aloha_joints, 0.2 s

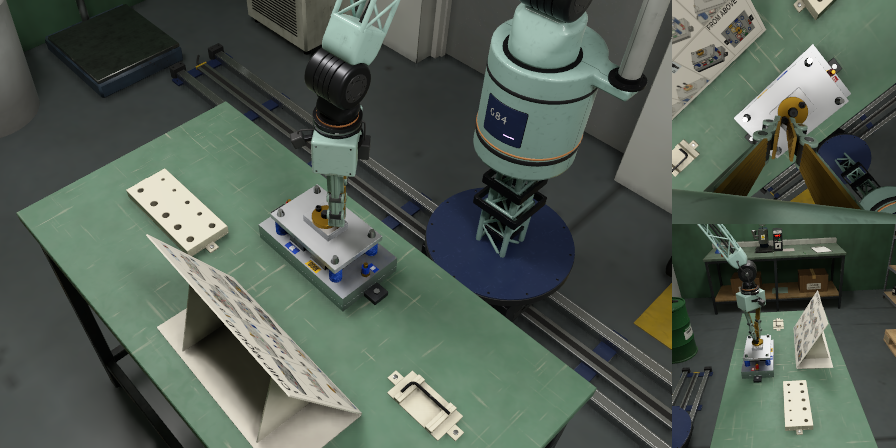R joints -2 37 110 -1 31 53, 753 29 153, 2 0 -100, -76 -65 -1, 13. Torso joints 167. Base. Camera 1390 741 1198, -44 -50 -75, -74 67 -1
[-0.042, 0.651, 1.926, -0.009, 0.550, 0.918, 0.07, 0.167, 0.000, 0.000, 0.000]

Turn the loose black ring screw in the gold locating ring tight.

[-0.044, 0.657, 1.909, -0.005, 0.567, 1.277, 0.00, 0.167, 0.000, 0.000, 0.000]
